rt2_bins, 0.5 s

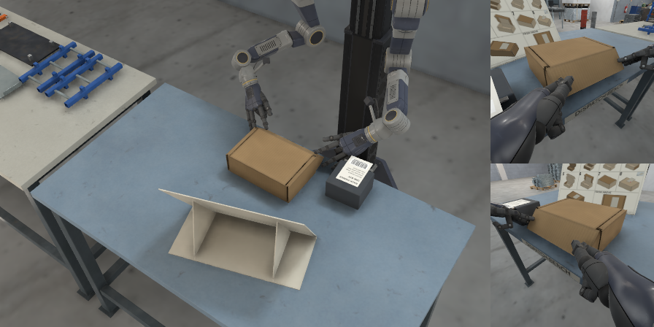R 339 -142 874, -22 57 -79, 92 38 2, 0, tips 56 103 74, 32 143 98, 6 36 72, -17 145 98, -39 121 88. L 346 138 875, -17 -58 -79, -94 33 -4, 0, tips 57 -103 74, 33 -144 96, 6 -36 73, -17 -142 101, -40 -123 86. Base. Camera 1564 762 2284, -51 -44 -74, -59 80 -7

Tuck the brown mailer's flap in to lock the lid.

0 128 128 128 128 128 128 255 128 128 128 128 128 128 128 128 128 128 128 128 128 128 128 122 131 163 158 123 112 255 128 128 128 128 128 128 128 128 128 128 128 128 128 128 128 128 128 128
